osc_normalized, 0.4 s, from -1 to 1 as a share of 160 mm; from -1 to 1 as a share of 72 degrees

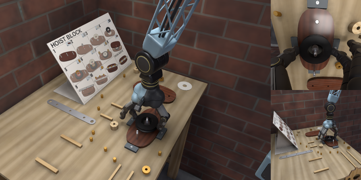R 573 185 44, 1 0 -100, 96 29 1, 86, tips 0 -57 176, 30 95 176, 0 52 178, -30 95 176. Camera 160 645 688, 56 -54 -63, -68 -73 2

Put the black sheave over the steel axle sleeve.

[0.001, -0.002, -0.036, 0.006, -0.015, 0.001, 0.07, 0.000, 0.000, 0.000, 0.000, 0.000, 0.000, 0.000, 0.000, 0.000, 0.000, 0.000, 0.000]
